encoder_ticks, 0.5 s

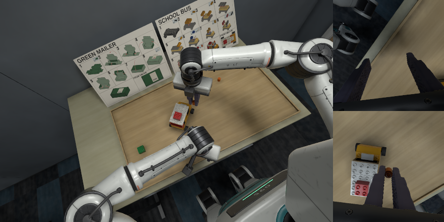R joints 112 11 -102 71 -67 91 108, 513 -42 165, -1 0 -100, -78 -63 1, 14. L joints 118 23 -108 121 110 -72 39, 329 60 94, 0 0 -100, 78 63 0, 73. Torso joints 281. Base. Camera 240 125 811, 42 -7 -90, -50 -85 -17
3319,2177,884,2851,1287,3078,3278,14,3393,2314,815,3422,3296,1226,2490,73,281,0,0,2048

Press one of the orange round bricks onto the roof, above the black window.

3301,2105,885,2748,1282,3082,3251,0,3393,2315,815,3423,3296,1227,2489,73,281,0,0,2048
